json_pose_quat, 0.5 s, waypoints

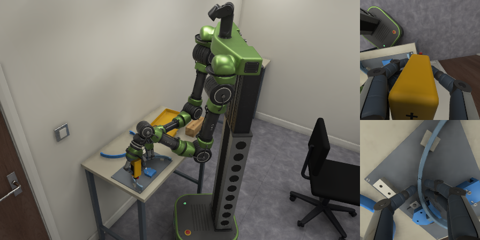R 429 -8 890, 0 0 -100, -37 93 0, 15, tips 0 -16 143, 12 16 145, -12 17 145. L 486 316 1092, 0 0 -100, 78 63 0, 35, tips 0 24 143, 12 -28 146, -12 -28 147. Base. Camera 365 1376 2132, -8 -82 -57, -100 7 4
{"right": {"position": [0.429, -0.008, 0.890], "rotation": [0.001, 0.190, -0.982, 0.000], "gripper": 0.015, "thumb": [0.000, -0.016, 0.143], "index": [0.012, 0.016, 0.145], "middle": [-0.012, 0.017, 0.145]}, "left": {"position": [0.486, 0.316, 1.092], "rotation": [0.001, 0.433, 0.901, -0.001], "gripper": 0.035, "thumb": [0.000, 0.024, 0.143], "index": [0.012, -0.028, 0.146], "middle": [-0.012, -0.028, 0.147]}, "base": [0.000, 0.000, 0.000]}

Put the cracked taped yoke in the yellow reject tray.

{"right": {"position": [0.430, -0.009, 0.888], "rotation": [0.000, 0.190, -0.982, 0.000], "gripper": 0.019, "thumb": [0.000, -0.019, 0.146], "index": [0.012, 0.018, 0.147], "middle": [-0.012, 0.018, 0.147]}, "left": {"position": [0.486, 0.316, 1.093], "gripper": 0.020, "thumb": [0.000, -0.014, 0.123], "index": [0.012, 0.006, 0.133], "middle": [-0.012, 0.006, 0.133]}}
